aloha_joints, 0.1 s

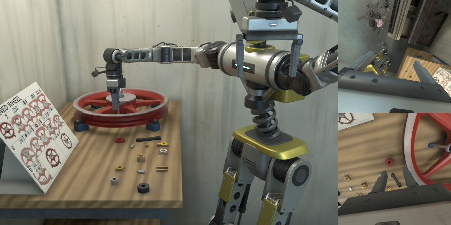R joints 63 76 -58 96 -96 96 49, 413 -436 151, 0 0 -100, -50 -86 0, 42. L joints 161 60 -126 95 -55 115 -86, 340 350 433, 0 0 -100, 89 -46 0, 110. Torso joints 465. Base. Camera 930 961 616, -46 -83 -32, -87 49 -1
[2.804, 1.049, -2.194, 1.657, -0.968, 2.013, -1.493, 1.00, 1.108, 1.325, -1.018, 1.682, -1.672, 1.684, 0.849, 0.38, 0.465, 0.000, 0.000, 0.000]

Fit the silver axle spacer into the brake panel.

[2.803, 1.051, -2.195, 1.659, -0.969, 2.011, -1.492, 1.00, 1.106, 1.199, -1.020, 1.696, -1.721, 1.701, 0.970, 0.38, 0.466, 0.000, 0.000, 0.000]
